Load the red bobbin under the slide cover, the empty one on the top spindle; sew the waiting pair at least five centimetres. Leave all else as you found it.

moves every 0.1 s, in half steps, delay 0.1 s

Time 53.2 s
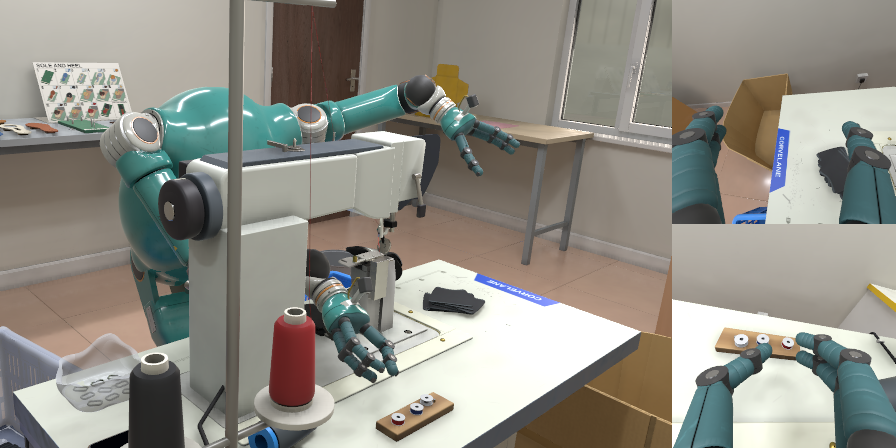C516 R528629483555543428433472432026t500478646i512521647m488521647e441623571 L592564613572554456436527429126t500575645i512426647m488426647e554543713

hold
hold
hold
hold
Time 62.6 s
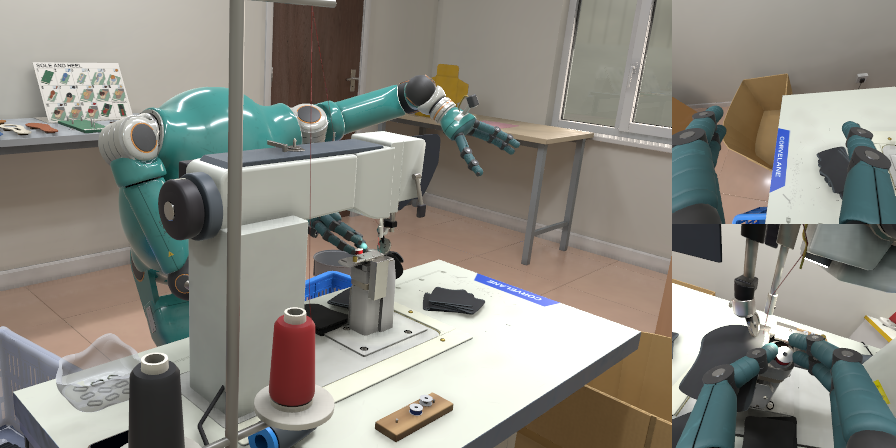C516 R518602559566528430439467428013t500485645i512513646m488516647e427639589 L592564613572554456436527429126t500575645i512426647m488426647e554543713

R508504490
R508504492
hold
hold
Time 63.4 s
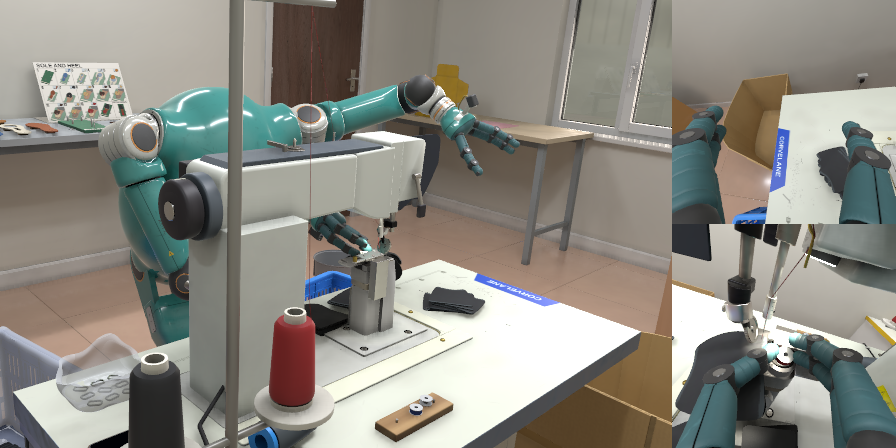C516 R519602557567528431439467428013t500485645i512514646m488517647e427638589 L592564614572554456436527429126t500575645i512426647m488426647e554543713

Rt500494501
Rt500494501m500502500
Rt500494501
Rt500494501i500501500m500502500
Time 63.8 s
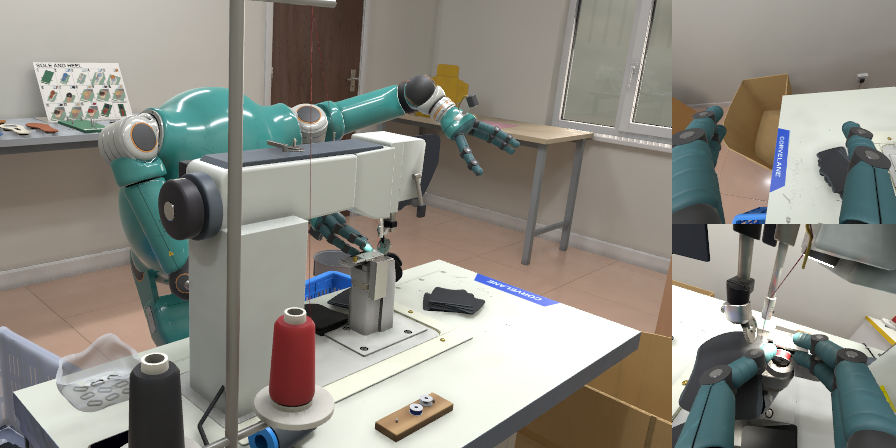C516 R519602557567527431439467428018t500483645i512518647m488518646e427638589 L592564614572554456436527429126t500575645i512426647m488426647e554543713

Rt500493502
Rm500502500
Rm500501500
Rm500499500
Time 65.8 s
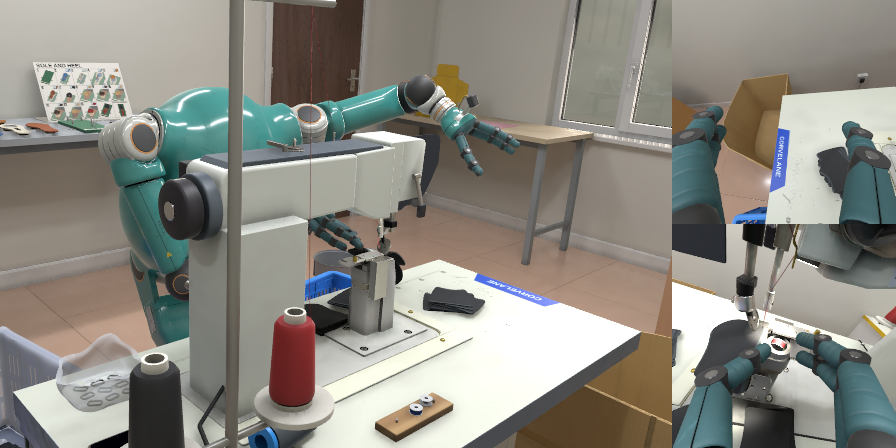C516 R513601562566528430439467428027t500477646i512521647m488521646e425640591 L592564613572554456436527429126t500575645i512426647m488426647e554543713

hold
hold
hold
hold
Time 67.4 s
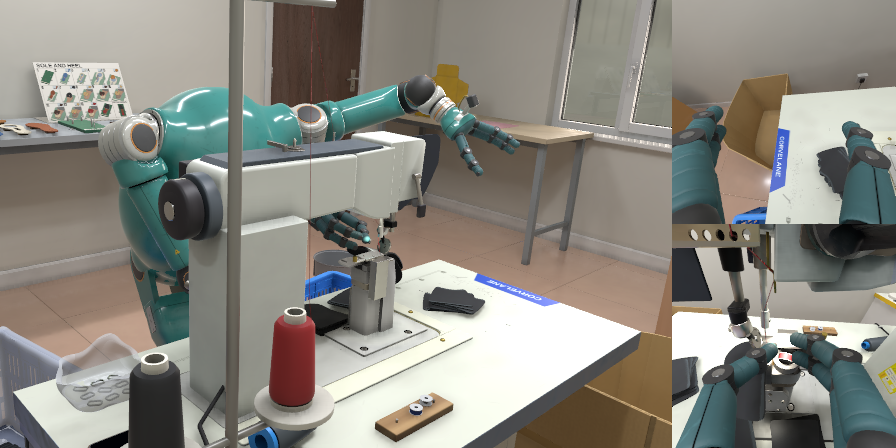C516 R518598560567529432430494429011t500486646i512513647m488515647e431637598 L592564613572554456436527429126t500575645i512426647m488426647e554543713

R513500490507502494500t500504498i500496498m500497499e506496500
R509506493t500509496i500493497m500494497
R506512496t500501500i500500501m500498500
R501512498t500498501i500502501
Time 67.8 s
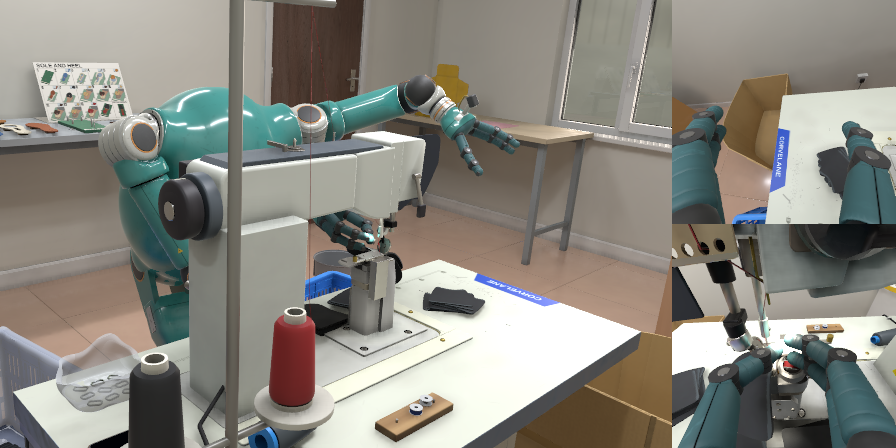C516 R521598558567530432429500430000t500491644i512507645m488510646e432637598 L592564613572554456436527429126t500575645i512426647m488426647e554543713

R497510503t500496502
R494508504
R495512502
R497514501
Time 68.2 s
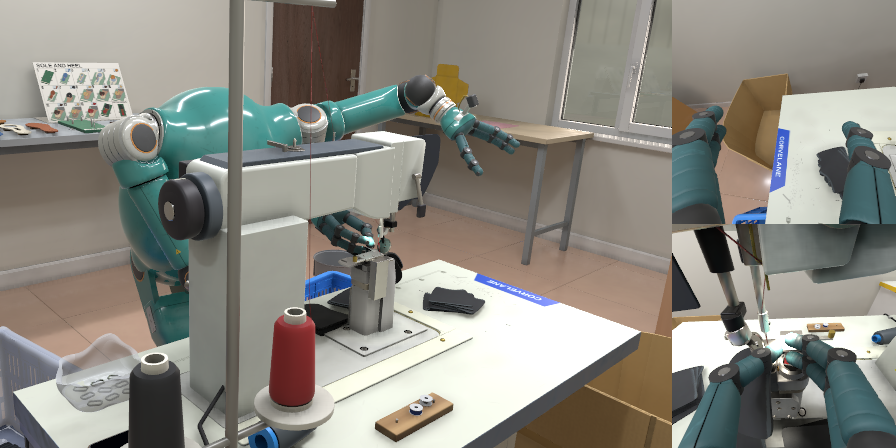C516 R520600559567529432429500430003t500490645i512509646m488509646e430638598 L592564614572554456436527429126t500575645i512426647m488426647e554543713

R498514499m500501501
R495496502498500499500
R491486507497500503500t500496500i500504500m500504500
R486490507488496512500t500495500i500505500m500504500
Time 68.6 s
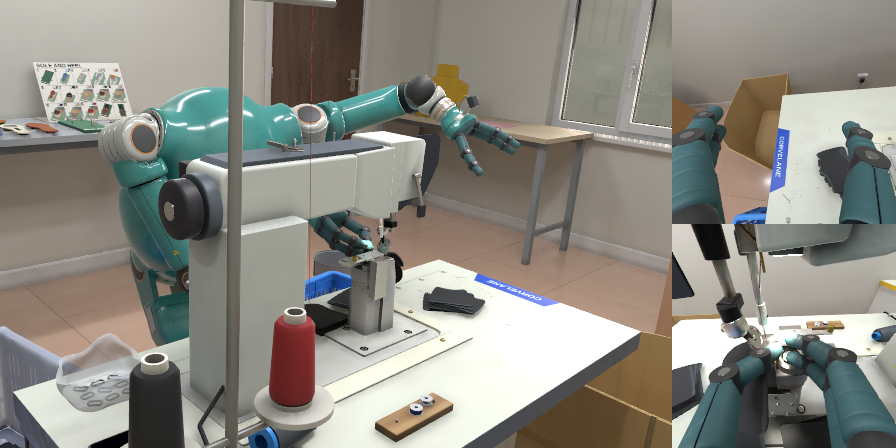C516 R520601559567529432429500430003t500490645i512509646m488510647e429639599 L592564613572554456436527429126t500575645i512426647m488426647e554543713

R482498508479492519500i500504500e488504476
R479502509476492522500t500493500i500507500m500507500e483506469
R479502509476492522500t500496500i500504500m500504500
R484502506480492518500t500494500i500507500m500507500
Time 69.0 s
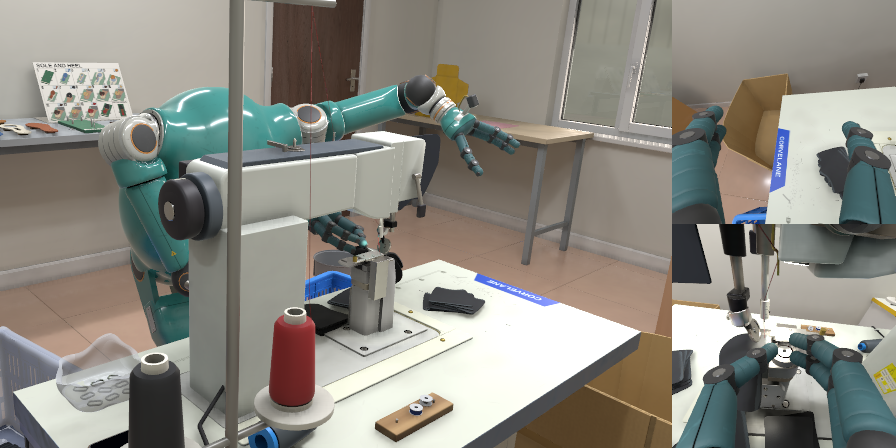C516 R516600561566528431433482428014t500484645i512515646m488514647e427639595 L592564613572554456436527429126t500575645i512426647m488426647e554543713

R490502504486494514500
R495502502i500503500
R497500501
R500500500500500500500
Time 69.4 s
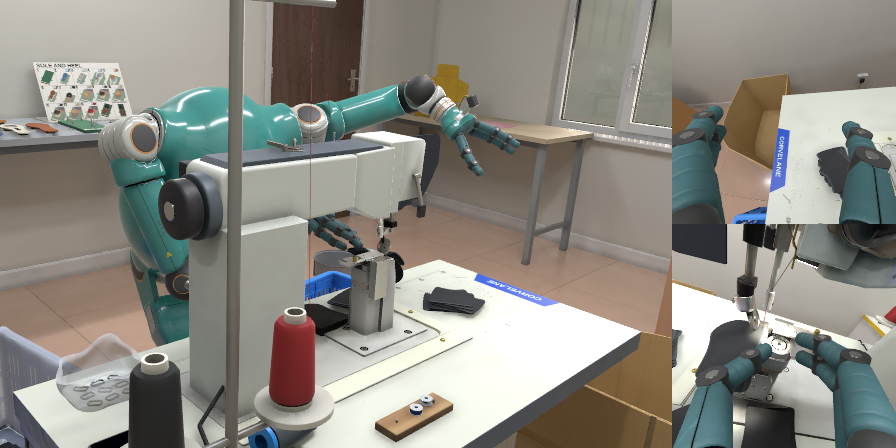C516 R513601562566527430438467428026t500478645i512521646m488521647e424640592 L592564613572554456436527429126t500575645i512426647m488426647e554543713

R500500500
hold
hold
R495500496505500498500
R491500490512502492500
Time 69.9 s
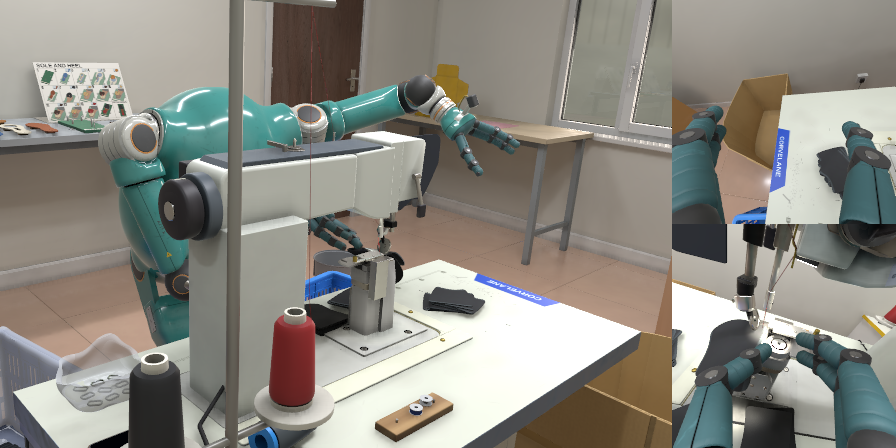C516 R513601562566528431438467428026t500478645i512521646m488521647e424640592 L592564613572554456436527429126t500575645i512426647m488426647e554543713

R485500485519504486500
R480500481523504481500e485508509
R479500476526504478500e485508509
R479502476526506478500e486506514
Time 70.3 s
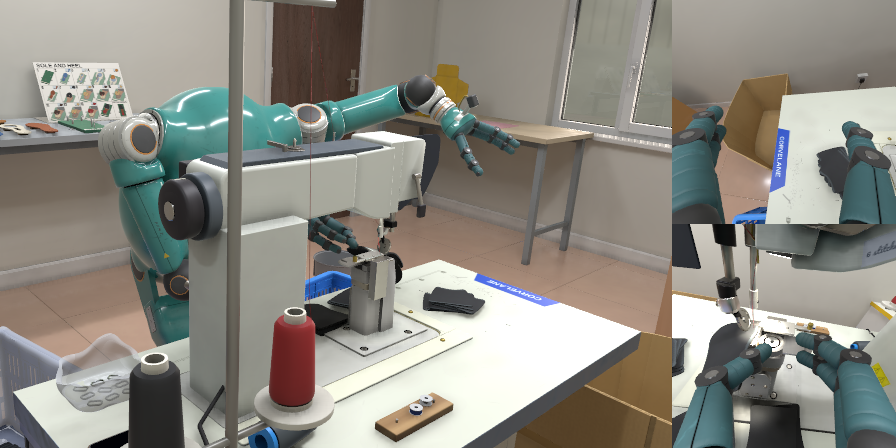C516 R509601558568530433434486426026t500478645i512521646m488521647e422641594 L592564613572554456436527429126t500575645i512426647m488426647e554543713

R479502478526506478500
R479500476525504480500
R488502478523504481500
R496504479519504486500
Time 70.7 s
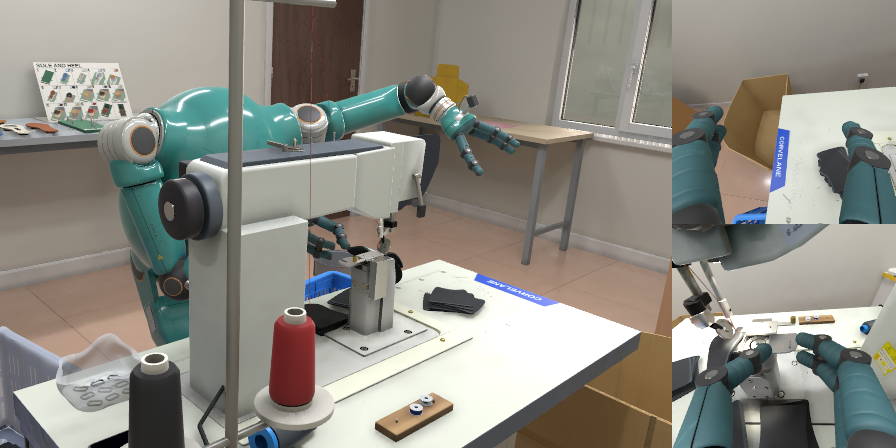C516 R505601554570532436431508428026t500478645i512521646m488521647e420642597 L592564614572554456436527429126t500575645i512426647m488426647e554543713

R507506479512502492500
R517506481
R522506489
R522504498
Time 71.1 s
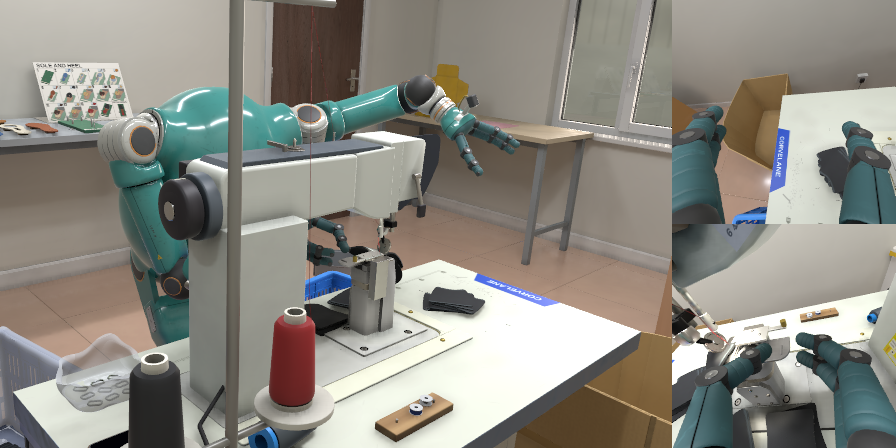C516 R507602549572533438431520430026t500478645i512521646m488521647e421642598 L592564613572554456436527429126t500575645i512426647m488426647e554543713

R522504509e512496498
R521502517e512496503
R522500520e511496509
R523498523e512494512
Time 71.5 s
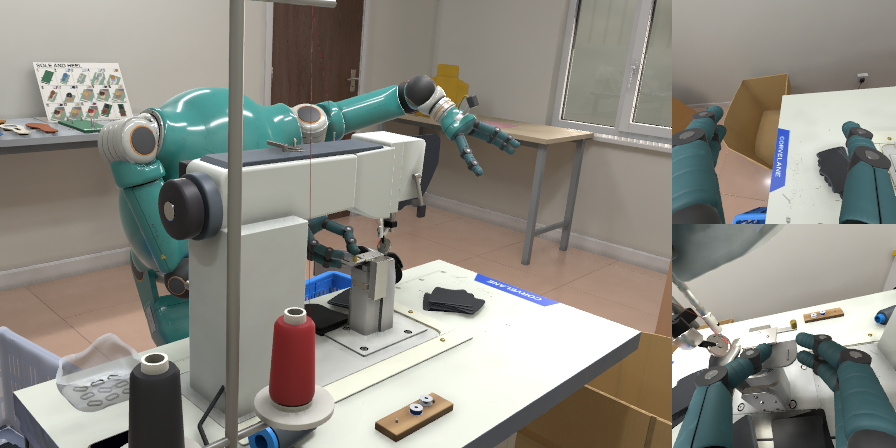C516 R511603551571533438431520430027t500478645i512521646m488522647e423641598 L592564613572554456436527429126t500575645i512426647m488426647e554543713

R519500521m500498499e511496511
R518500518e511496509
R517500516
R515500515
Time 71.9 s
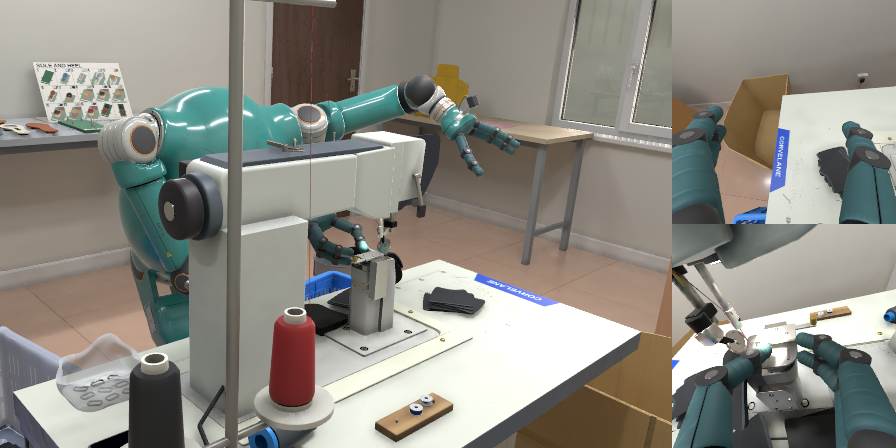C516 R516603555571533438431520430027t500478645i512521646m488523647e425640600 L592564613572554456436527429126t500575645i512426647m488426647e554543713

R514500514m500494499e505498498
R514500512m500491499e504498486
Rm500488498e503498488
Rm500484497
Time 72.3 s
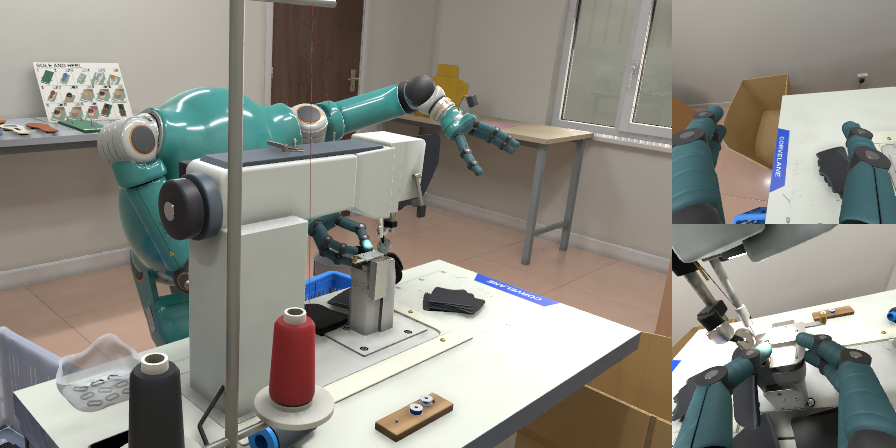C516 R518603557571533438430519431031t500478645i512521646m488531648e427639600 L592564613572554456436527429126t500575645i512426647m488426647e554543713

Rm500482496
Rm500480496
Rm500479495
Rm500477494
R506496507t500499500m500476493
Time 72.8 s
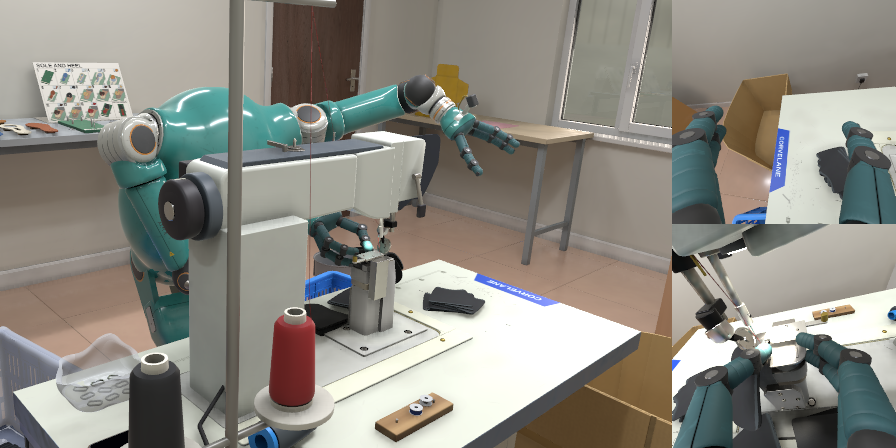C516 R518603557571533438430519431030t500478645i512521646m488530648e427639599 L592564613572554456436527429126t500575645i512426647m488426647e554543713

Rm500475493
R509494510m500476492
R511494511i500501501m500475492
R512494514m500474492
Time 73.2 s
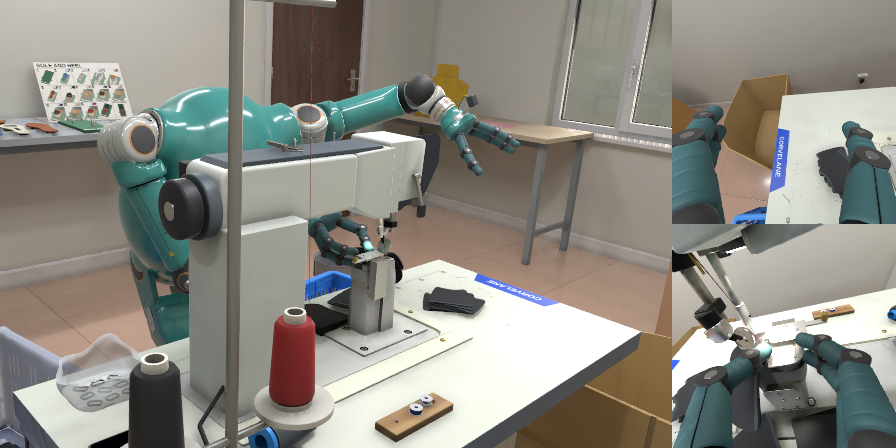C516 R518604557571534438430519431029t500478645i512521646m488527648e427639600 L592564613572554456436527429126t500575645i512426647m488426647e554543713

Rt500499501m500473491
Rm500472490
Rm500471489
Rm500470489
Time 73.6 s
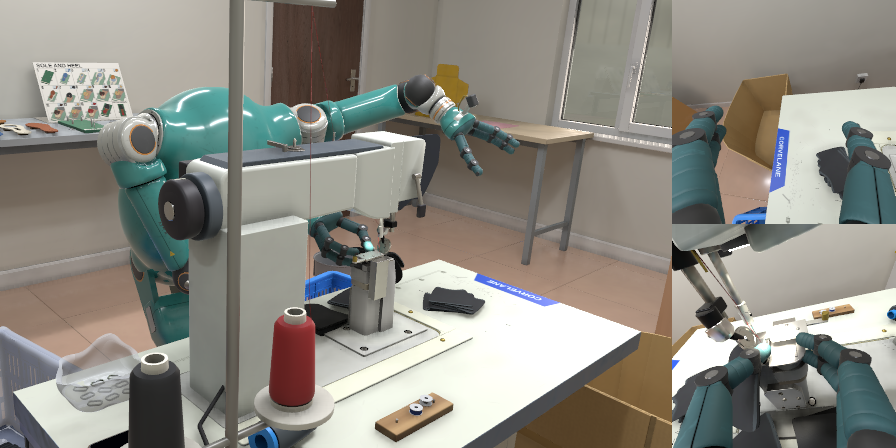C516 R518604557570534437430519431030t500477646i512521647m488528648e427639600 L592564613572554456436527429126t500575645i512426647m488426647e554543713

Rm500469488
Rt500500499i500501500m500468487
Rt500501499m500467486
Rm500466486
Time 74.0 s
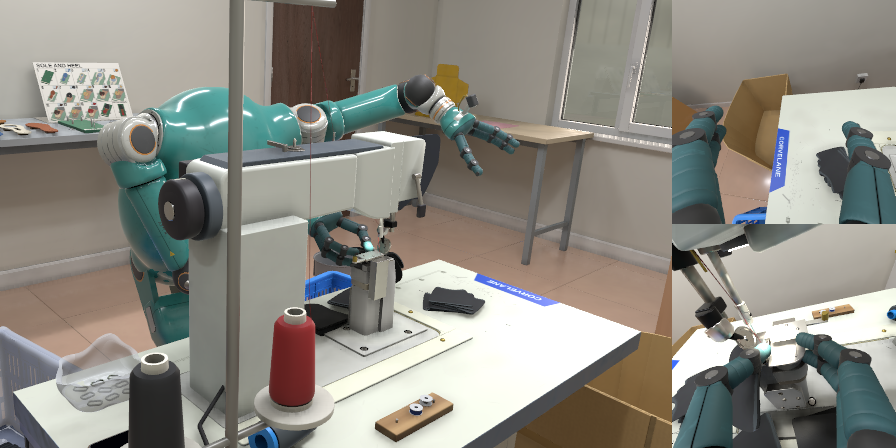C516 R518604557570534437430519431030t500477646i512521646m488527648e427639600 L592564613572554456436527429126t500575645i512426647m488426647e554543713

Ri500502501m500465485
Rm500465485
Rm500464484
Ri500503501m500463483
hold
Rm500462482
R509492510t500500501m500461482
R502492505i500504502m500461481
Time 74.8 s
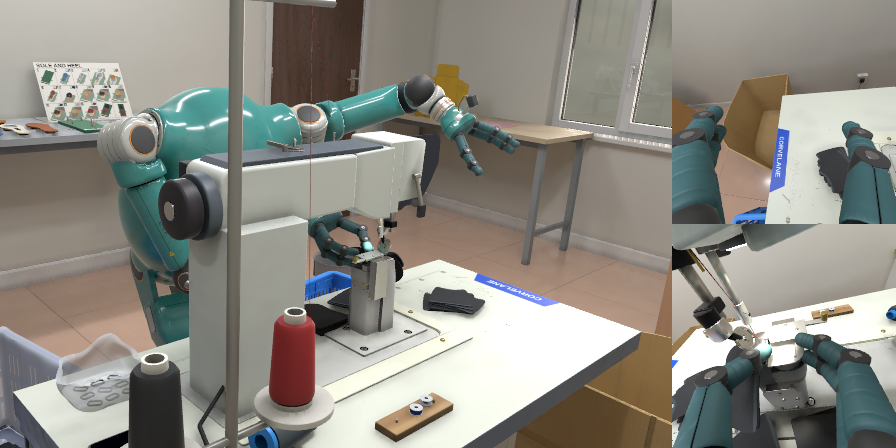C516 R518604557570534437430519431028t500478645i512520646m488525648e427639600 L592564613572554456436527429126t500575645i512426647m488426647e554543713

R496490500m500461481
R487488495i500505502m500463481
R479482498i500506502
R470474516t500500499i500503500m500474484e489504500
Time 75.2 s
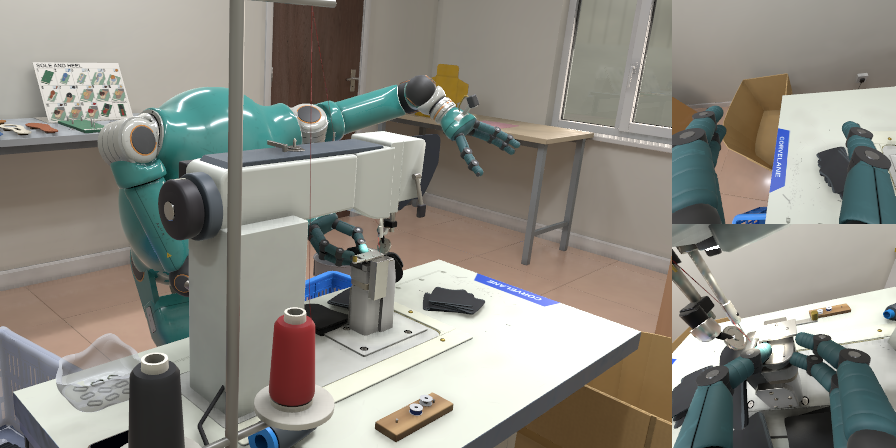C516 R514604555571534438430519431021t500478646i512523648m488508642e424641599 L592564613572554456436527429126t500575645i512426647m488426647e554543713

R467470527i500499499m500481487e491504505
R468472526i500498499m500492494
R467508506494502504500m500519510
R454538485485504509500m500525513
